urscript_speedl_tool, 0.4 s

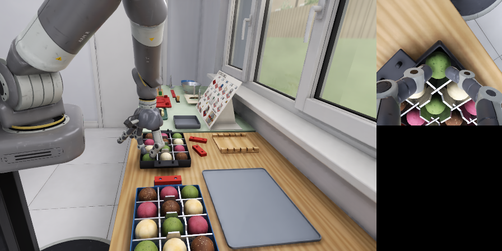R -130 402 737, -1 100 2, -81 -2 59, 19, tips 0 -23 176, 30 124 158, 0 19 179, -30 124 157. Base. Camera 462, 2 37 93, 100 -5 0

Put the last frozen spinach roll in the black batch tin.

speedl(in_tool([-0.008, 0.000, 0.001, 0.00, 0.00, 0.00]), a=5)
rq_move(248)
set_thumb([0.000, 0.002, -0.001])
set_index([0.000, -0.010, 0.008])
set_middle([0.000, -0.001, -0.002])
set_ring([0.000, -0.013, 0.011])
set_base([0.000, 0.000, 0.000])
